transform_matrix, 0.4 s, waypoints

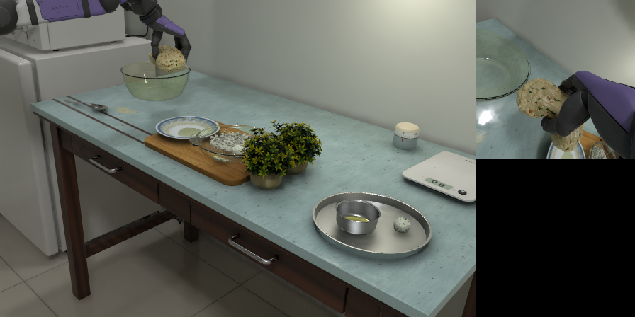R -164 -584 931, 0 -1 -100, -20 -98 1, 45, tips 17 13 122, 21 77 123, 4 70 123, -13 80 120, -29 71 108. Base. Camera -1273 338 1272, 61 -68 -42, -73 -68 3
matrix: 0.980 -0.198 -0.002 -0.164 -0.198 -0.980 -0.012 -0.584 0.001 0.012 -1.000 0.931; gripper: 0.045; thumb: 0.017 0.013 0.122; index: 0.021 0.077 0.123; middle: 0.004 0.070 0.123; ring: -0.013 0.080 0.120; little: -0.029 0.071 0.108
base: 0.000 0.000 0.000

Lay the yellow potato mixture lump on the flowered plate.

matrix: 0.954 -0.301 -0.003 -0.257 -0.301 -0.954 -0.010 -0.541 0.000 0.010 -1.000 0.912; gripper: 0.030; thumb: 0.015 0.017 0.121; index: 0.021 0.076 0.123; middle: 0.005 0.066 0.122; little: -0.028 0.069 0.107
